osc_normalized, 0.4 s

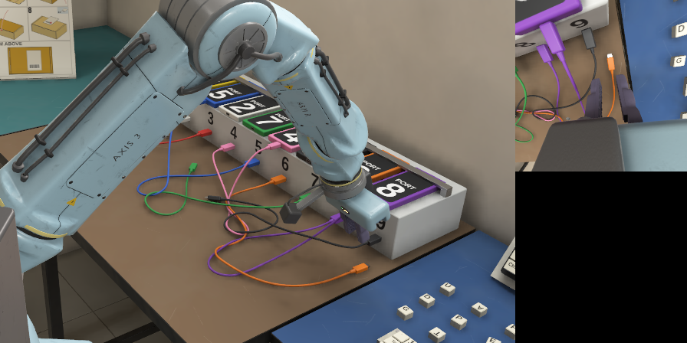R 373 -479 80, 20 -28 -94, -82 -57 -1, 20. Base. Camera -579 -297 679, 88 -3 -47, 0 -100 6

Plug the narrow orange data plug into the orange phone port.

[-0.058, 0.016, -0.106, -0.003, 0.001, -0.012, 0.44, 0.000, 0.000, 0.000]
